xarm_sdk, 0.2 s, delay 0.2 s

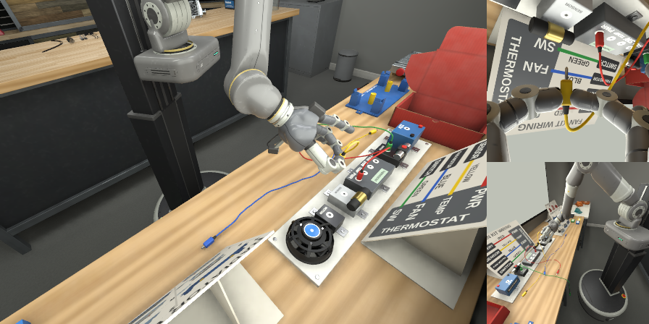R 629 -275 988, 80 8 -60, -7 100 3, 7, tips 0 -18 157, 30 94 176, 0 13 160, -30 94 176. Base. Camera 544 -732 1356, -25 70 -67, 95 29 -5
arm.set_servo_cartesian([629.2, -274.7, 988.0, 177.1, 53.3, -178.1])
arm.set_gripper_position(39)
arm.move_thumb(0.0, -17.8, 156.9)
arm.move_index(30.3, 94.1, 176.3)
arm.move_middle(0.0, 12.6, 159.9)
arm.move_ring(-30.3, 94.0, 176.5)
base.move(0.0, 0.0, 0.0)

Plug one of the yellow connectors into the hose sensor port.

arm.set_servo_cartesian([663.6, -272.0, 945.1, 177.8, 64.9, -183.7])
arm.set_gripper_position(0)
arm.move_thumb(0.0, -9.8, 153.0)
arm.move_middle(0.0, -1.4, 151.9)
base.move(0.2, 0.0, 0.0)
